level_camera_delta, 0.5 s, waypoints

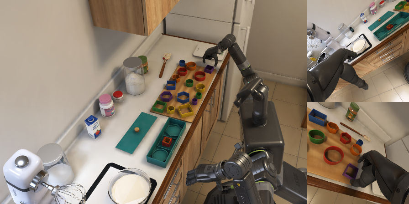R 301 1252 1676, 0 100 -1, -85 0 52, 42, tips 15 8 124, 15 86 125, 6 43 74, -10 40 66, -21 39 59. L 135 1046 641, 0 100 0, 90 0 -43, 96, tips 15 12 123, 21 -106 124, 4 -106 125, -13 -107 122, -28 -104 102. Base. Camera 1331, -4 69 73, 100 6 0

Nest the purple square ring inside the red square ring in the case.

R498541500501501499499t500500500i500500500m500500500r500501499l500500500 L500500499 B500500500
